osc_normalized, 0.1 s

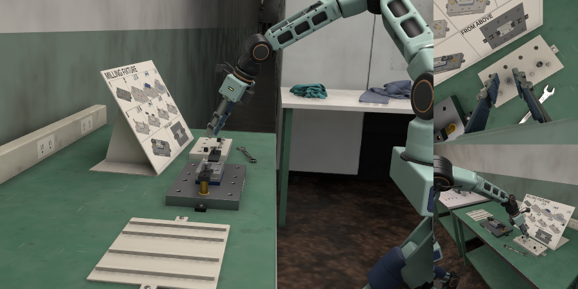R 580 -288 79, 45 -14 -88, -30 -95 0, 34. Base. Camera 413 1092 387, 11 -96 -25, -99 -12 3

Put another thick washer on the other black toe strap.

[-0.003, -0.001, -0.015, 0.000, 0.000, 0.000, 0.51, 0.000, 0.000, 0.000]
